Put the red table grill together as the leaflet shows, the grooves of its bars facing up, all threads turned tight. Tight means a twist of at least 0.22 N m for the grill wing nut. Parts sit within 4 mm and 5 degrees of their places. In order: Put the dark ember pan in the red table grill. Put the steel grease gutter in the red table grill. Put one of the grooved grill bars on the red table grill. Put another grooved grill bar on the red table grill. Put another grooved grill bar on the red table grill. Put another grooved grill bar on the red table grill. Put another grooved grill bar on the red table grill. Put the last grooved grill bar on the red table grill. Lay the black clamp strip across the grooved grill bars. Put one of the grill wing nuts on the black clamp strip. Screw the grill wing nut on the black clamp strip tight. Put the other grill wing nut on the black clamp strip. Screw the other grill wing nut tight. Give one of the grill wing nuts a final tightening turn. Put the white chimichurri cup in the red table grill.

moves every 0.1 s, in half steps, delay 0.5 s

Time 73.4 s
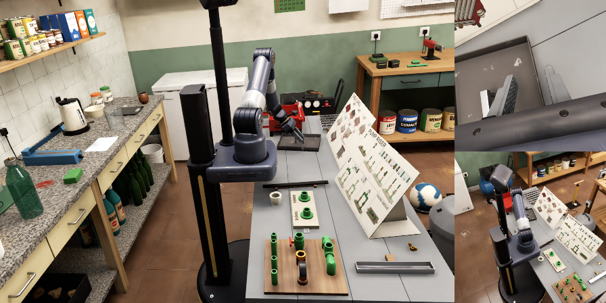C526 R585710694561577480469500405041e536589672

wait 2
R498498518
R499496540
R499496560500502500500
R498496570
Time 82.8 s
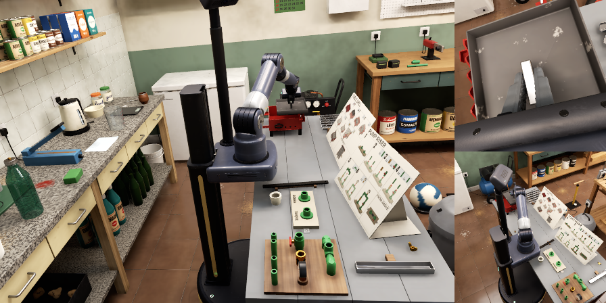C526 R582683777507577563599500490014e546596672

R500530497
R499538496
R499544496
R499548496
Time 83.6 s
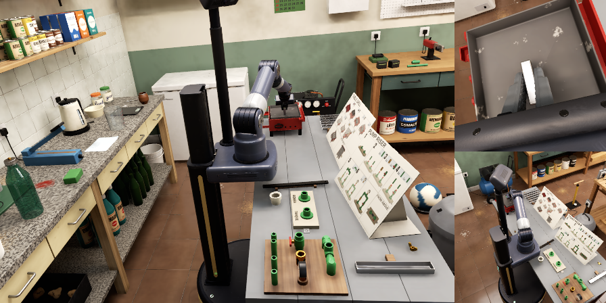C526 R574696783506577563599500490014e542605679

R500500497
R499494496499500498500
hold
hold
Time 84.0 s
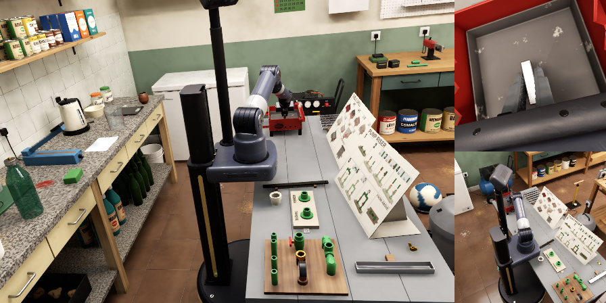C526 R574706783506577563599500490014e543612681

R499500498500500500514
hold
hold
hold
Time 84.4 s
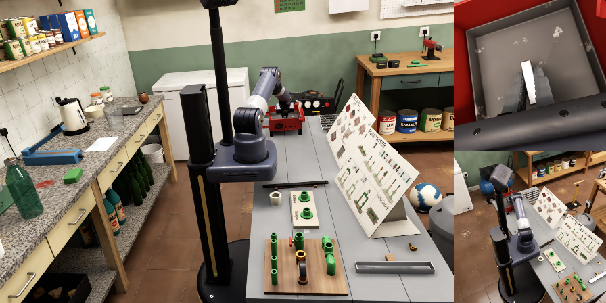C526 R574708783507577563599500490014e543614681

hold
hold
hold
hold
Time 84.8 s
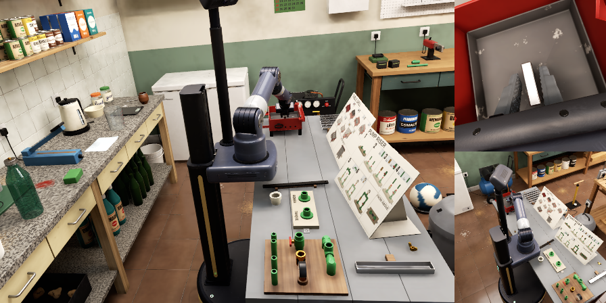C526 R574708783507577563599500490028e543614681

hold
R499500496
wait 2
R500498497
hold
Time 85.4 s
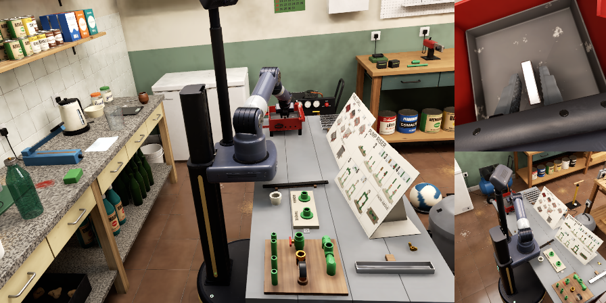C526 R574708783507577563599500490028e543614681

hold
R499490498
R499482496
R498472494
R500464493
R499454491
R498446487499498498500
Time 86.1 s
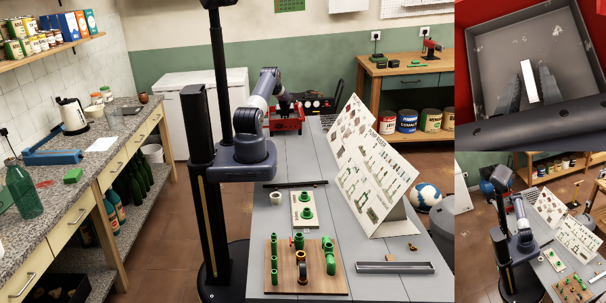C526 R574709782507577563599500490028e543614681

R494444475497494500500
R493444459497490500500
R486442436496482501500
R481442418496476501500
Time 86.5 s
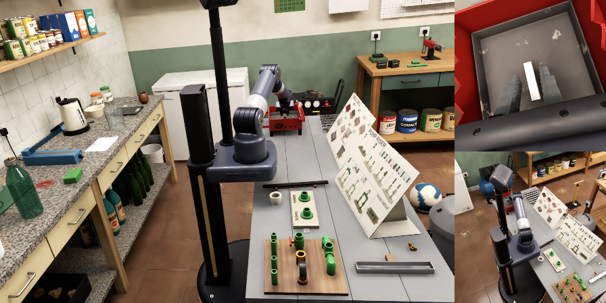C526 R574703782507577563599500490028e542610680

R481446408496474501500
R480448404493472500520
R482450400493470500500
R481454398493470500500
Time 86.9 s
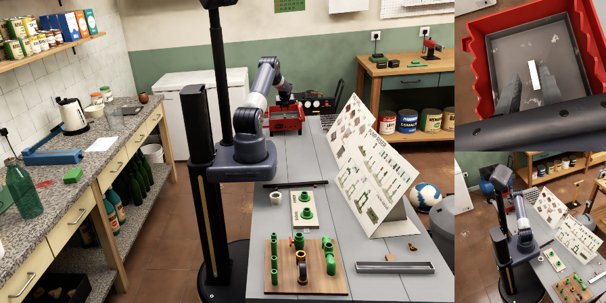C526 R573692776505578562600499494028e542598675

R483456394493470500500
R484460396494470499500
R488462393494470499500
R489466392494472499500
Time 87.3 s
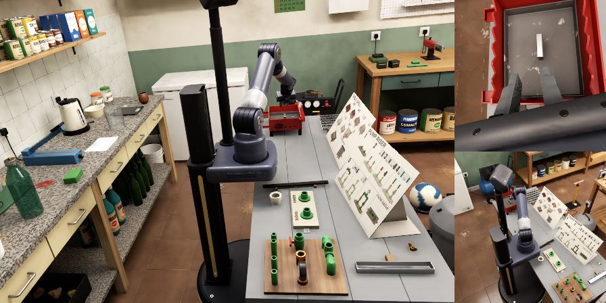C526 R569680758493580559599499513028e542581663

R490468389493472497500
R491470388493470497500
R494472389493470497500
R496476387493470497500
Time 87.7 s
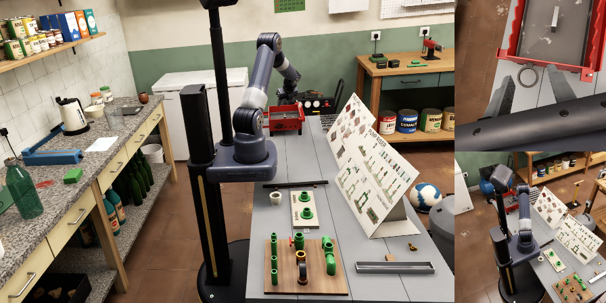C526 R565670735482583553594499534048e541568649

R497480386493470497500
R500482387493470497500
R502484386493470497500
R503486387495472496500
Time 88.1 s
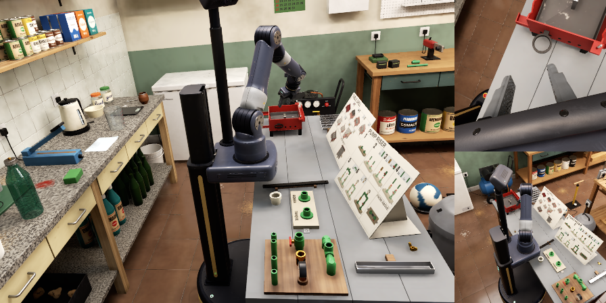C526 R563664712473585545585499553048e538559636

R505488386495472496500
R507490382495470496500
R509492383495470496500
R512494386497470495500
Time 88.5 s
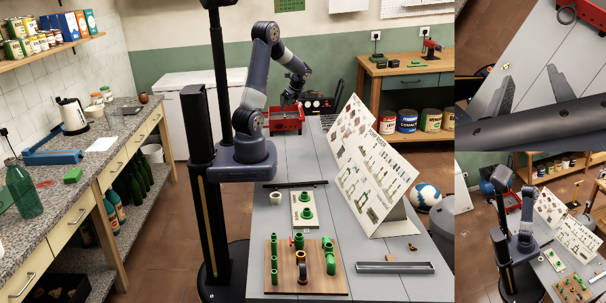C526 R563659688466587535571499570048e534554623

R513496385497470495500
R515498386497470495500
R517500387497470495500
R519502386495470493500
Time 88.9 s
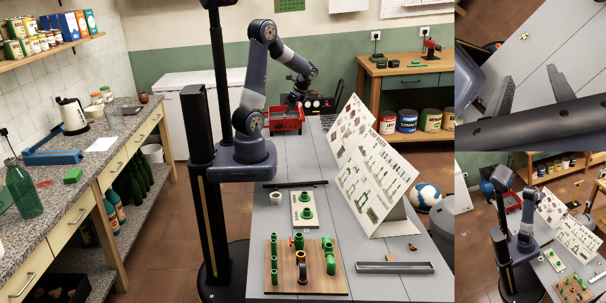C526 R564656664463589525555499584048e530550614

R520504387495470493500
R521504389497472495500
R523506388497470495500
R526508388498470494500
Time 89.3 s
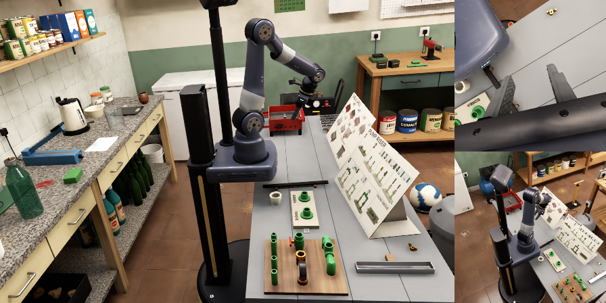C526 R566655640462591516535498594048e527549607

R527510387498470494500
R529510389498470494500
R531512389498468494500
R531514389498468494500
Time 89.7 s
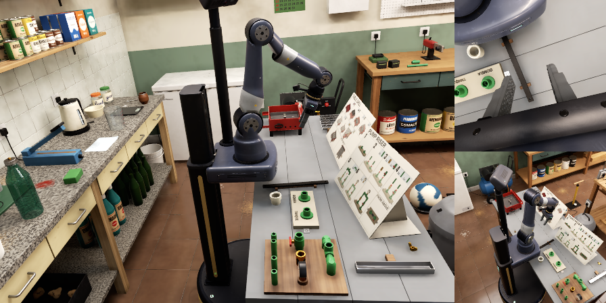C526 R570656616463593507515499599048e527549602

R533518388500468493500
R532520391500468493500
R534522392500468493500
R536524393500468493500
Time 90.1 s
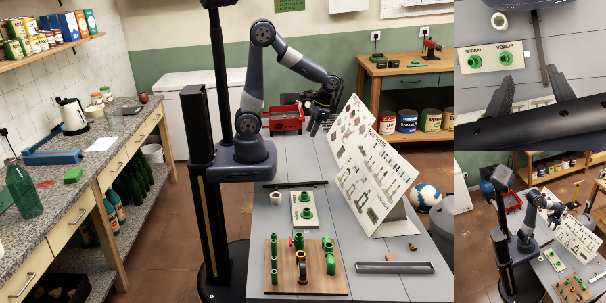C526 R576658592467594499493499600048e530549598

R536526396501470494500
R534530397501468494500
R534534397501468494500
R537536397503468493500
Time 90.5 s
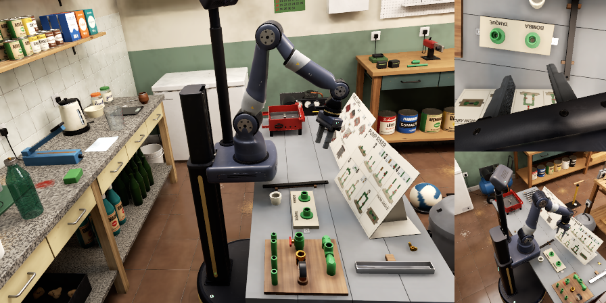C526 R582662569472596493470499595048e537551592

R537538400503468493500
R535542401503468493500
R533546402503468493500
R535550404502468496500
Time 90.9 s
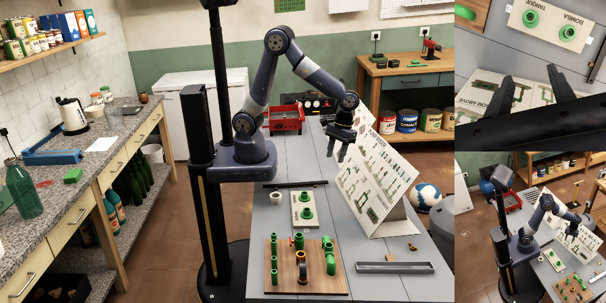C526 R590668546479597489448499586048e545556582

R533554405502468496500
R534554410504468495500
R531558409504468495500
R530562412504468495500
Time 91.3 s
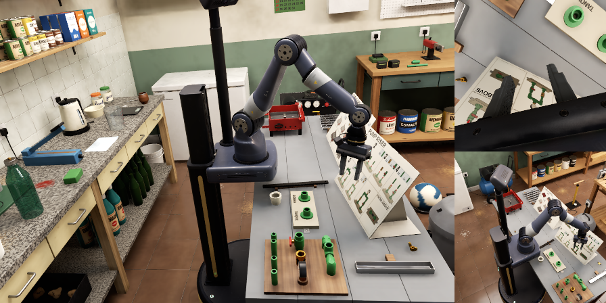C526 R597676525486598487429499571048e553564570

R529566413505470497500
R526564420505472497500
R515540452500482497500
R504514482
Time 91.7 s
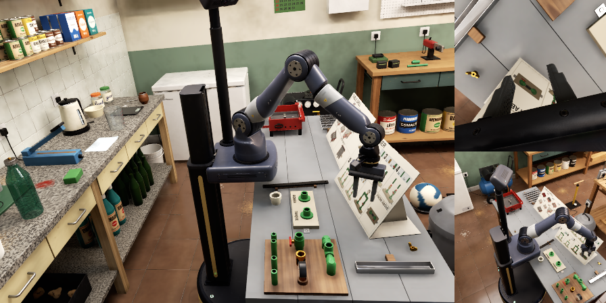C526 R604687505491599488415499552048e560576556

hold
hold
R498500501500500500500
R501504494500498500500
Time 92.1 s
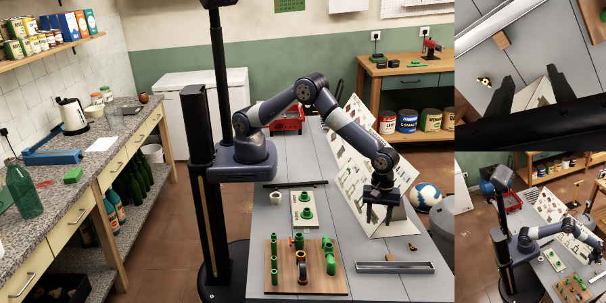C526 R611700487496600491405499532048e565594543

R508528467502488499500
R517554441504478499500
R515558442506478498500
R510544456503482498500
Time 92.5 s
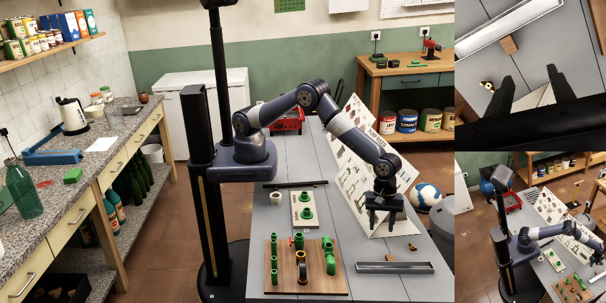C526 R611702484497599490404500529048e565596541

R505522477
R500506493500496500500
R498498501
hold
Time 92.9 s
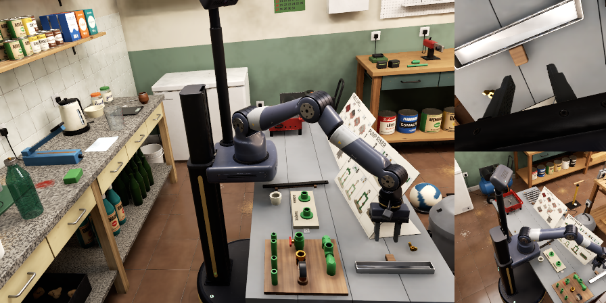C526 R614710476498600492402499518048e566606537

hold
hold
R500496503
R498496504
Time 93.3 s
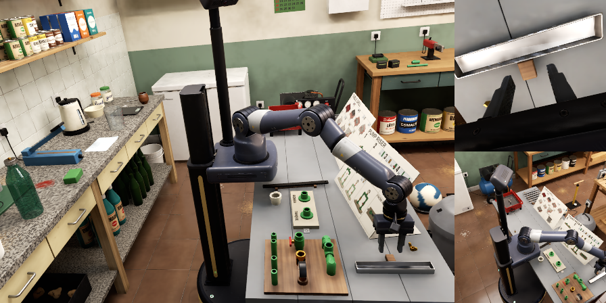C526 R615715472499600493401499512048e567617533

R498496504
hold
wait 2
R505506504499502498500
R512516506
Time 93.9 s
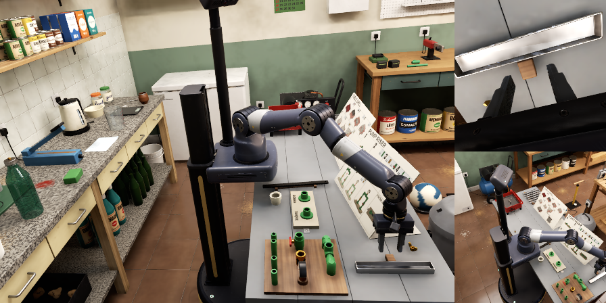C526 R615714472499600493401500512048e567616533

R510528507497500500500
R505534504
R501536502
R498532501
R498526501
R498518501
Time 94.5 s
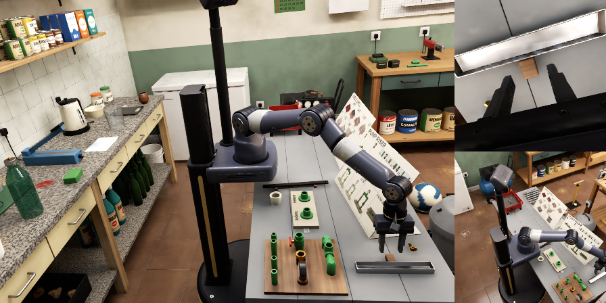C526 R616716473499600493401500513048e568618533

R498510501
hold
hold
R498498501500500500460
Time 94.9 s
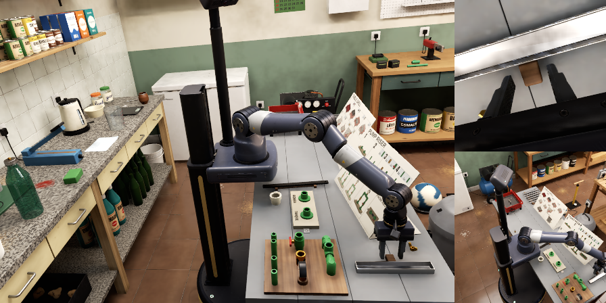C526 R617724473499600492401500512048e569623533

R498498501500500500460
R498498501500500500460
R498498501500500500462
hold
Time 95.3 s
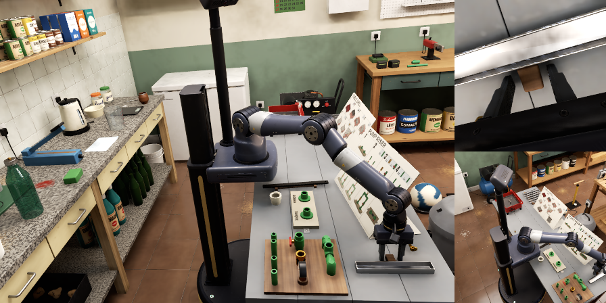C526 R617727473499600492401500512048e569625532

hold
hold
hold
R498490501
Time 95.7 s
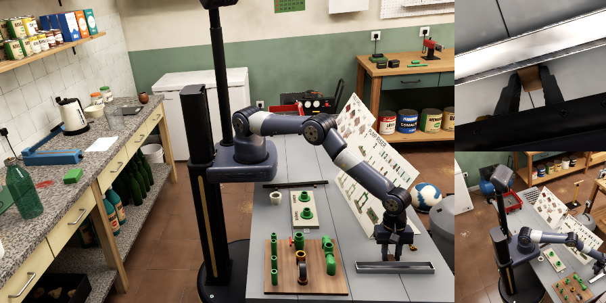C526 R617727473499600492401500512026e569625532

R498478501
R498460501
R497446507
R493430517
R488418531501498502500
R484410543
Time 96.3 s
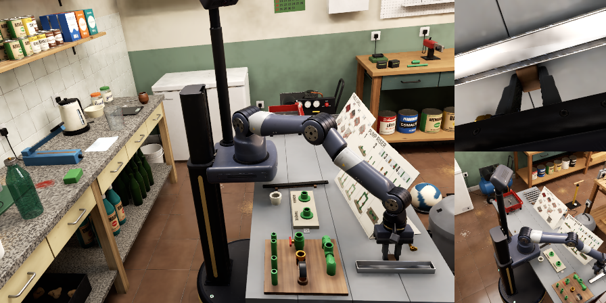C526 R617726473499600492401500512026e569625532

R481406553
R481402556499498498500
R482402557498496497500
R485404555496496498500
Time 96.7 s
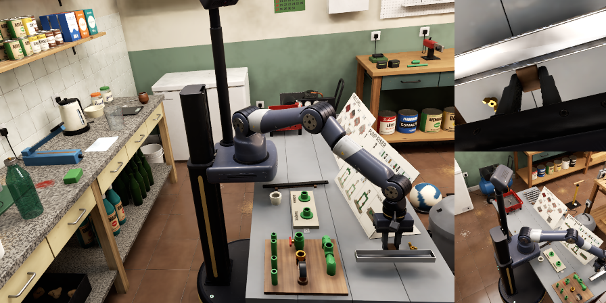C526 R616714475499600492401500512026e568615534

R488402555495496496500
R489402557493496493500
R492404557491496491500
R496404560491494491500
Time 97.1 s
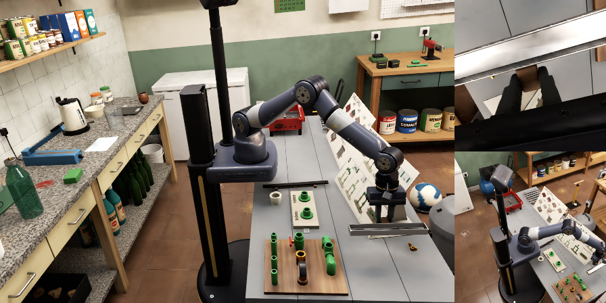C526 R612694486500600492401501510026e564594542

R495406562490494490500
R497410564491492487500
R499414567491492487500
R501416573491490487500
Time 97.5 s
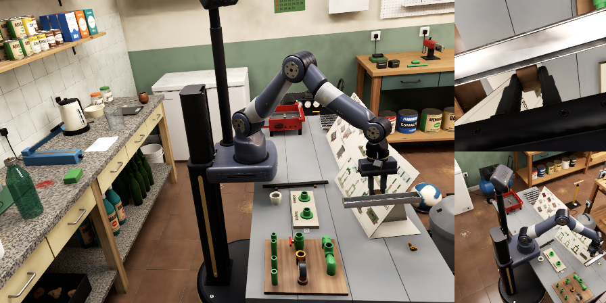C526 R610673498505599487400506507026e556574554

R501422578490488485500
R501426583490488485500
R501434588491486484500
R504440591492484486500
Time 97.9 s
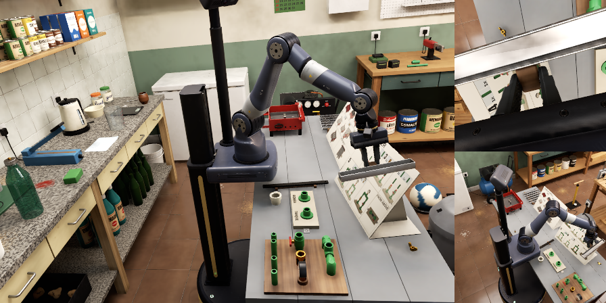C526 R610654512514597481401515501026e545560569

R503448596494482485500
R503456601495480486500
R502462602495478486500
R502468606498476487500
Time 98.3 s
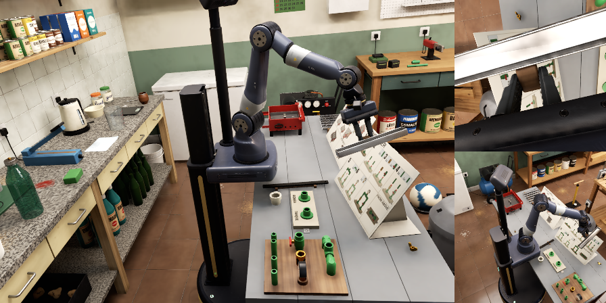C526 R610637529526593475403525492026e531551585

R500474610499474488500
R499482609500474490500
R496488611500472490500
R494496612501472492500
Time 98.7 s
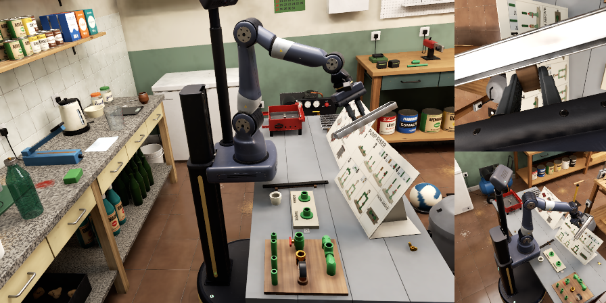C526 R611627551539588475409534477026e517547596

R489502611502470496500
R486510611503468498500
R481516612502468499500
R475522606501470502500
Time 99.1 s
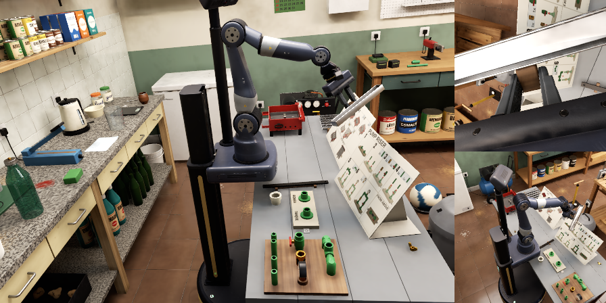C526 R611622575551584483418541460026e504547601

R470530605502470503500
R464536602502468506500
R461542600500468507500
R458548592500470510500
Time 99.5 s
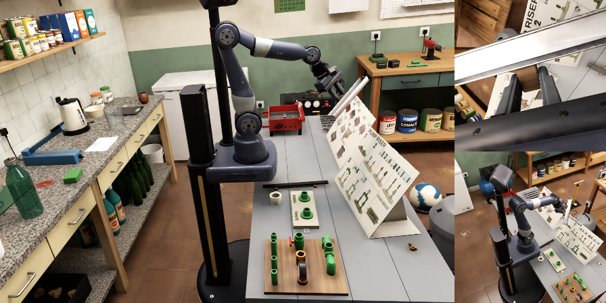C526 R608624599556583495431544443026e496548600

R451554587498470511500
R447558580495472513500
R443562575493472515500
R441568569493472517500
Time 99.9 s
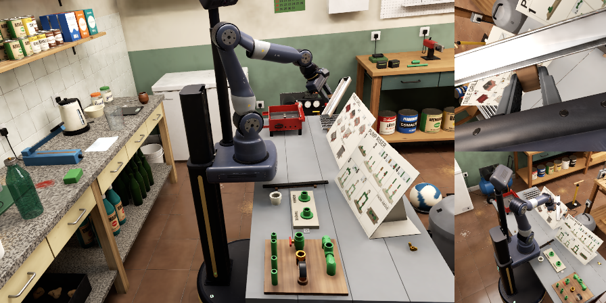C526 R601630622553584508444542429026e495548596

R438574561491474519500
R440578553488474518500
R439578546486476518500
R436584541484478519500
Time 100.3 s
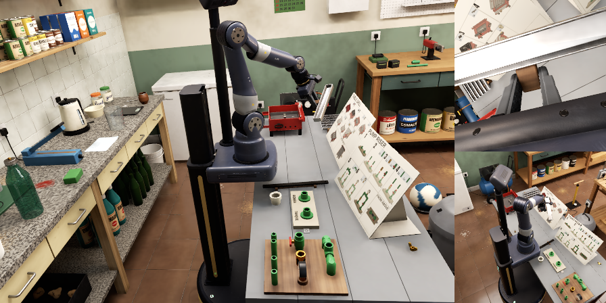C526 R590642641543589516457536417026e501547595

R437586535484478519500
R439588529484480519500
R445586522483482517500
R454576518483484514500
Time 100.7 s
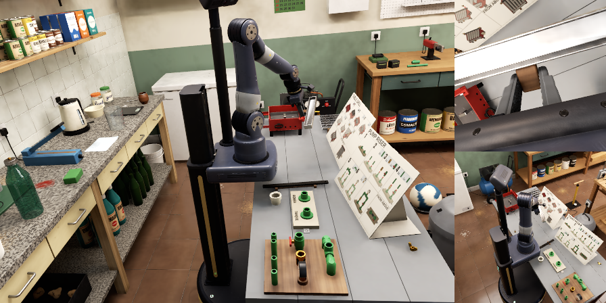C526 R577659654528595516471524407026e511547602

R467556512487488509500
R481530504493494505500
hold
hold
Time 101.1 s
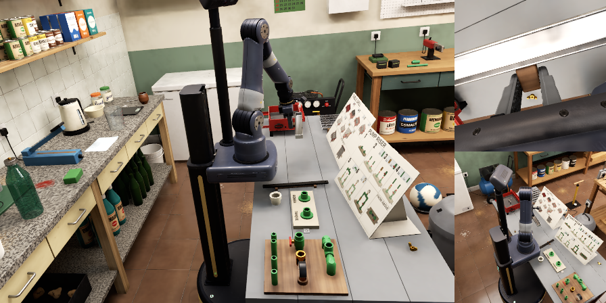C526 R564678662513599507483509402026e524550617

hold
hold
hold
R500498497
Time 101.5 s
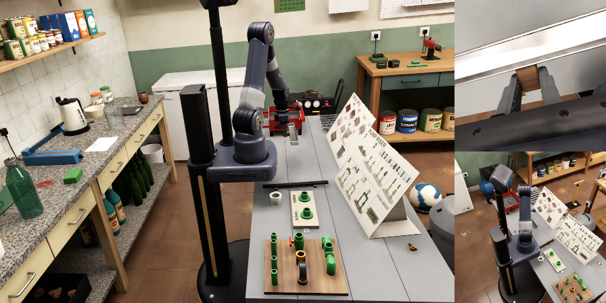C526 R558688664507600499490500400026e531555631

R501500494
hold
R500498497
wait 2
B499502500
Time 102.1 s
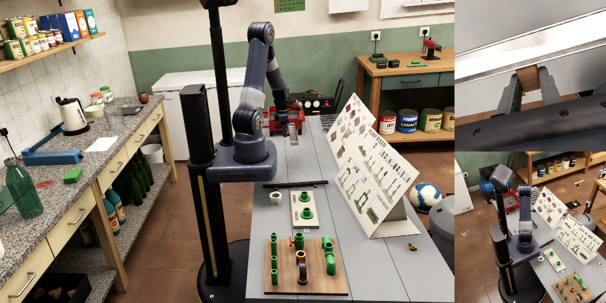C526 R558688664507600499490500400026e531555631

B497509500
B493519500
B490529500
B487538499
B484546499
B481553499
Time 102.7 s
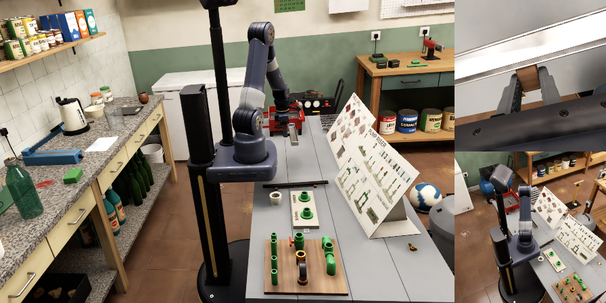C526 R558688664507600499490500400026e531555632

B480557500
B479560499
B477564499
B477563499
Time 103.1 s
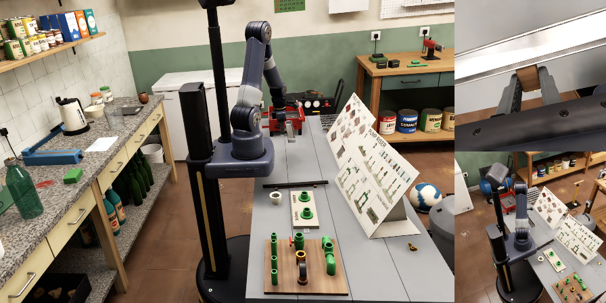C526 R555688676507600500490500400026e528555644

B478562499
B480559499
B481556500
B482549500
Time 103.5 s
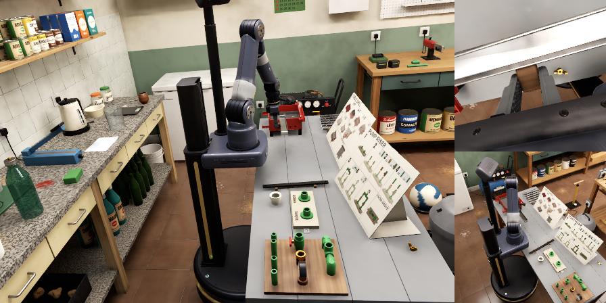C526 R550688701507600499490500401026e523555669

B485542500
B488533499
B492524499
B495515500
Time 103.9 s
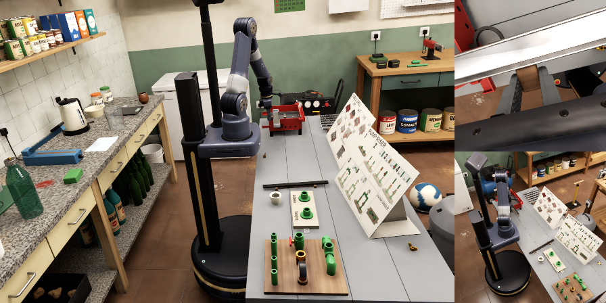C526 R543688729507600499490500401026e516555697

hold
hold
hold
hold
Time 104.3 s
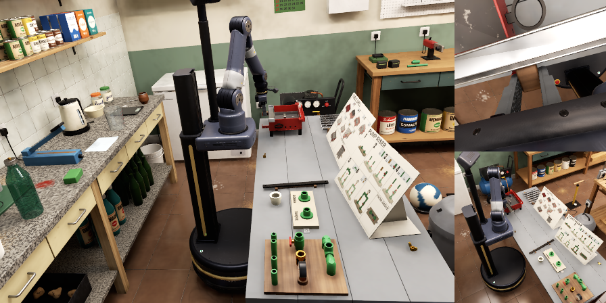C526 R539688748507600499490500401026e512555716

hold
hold
hold
R513498522
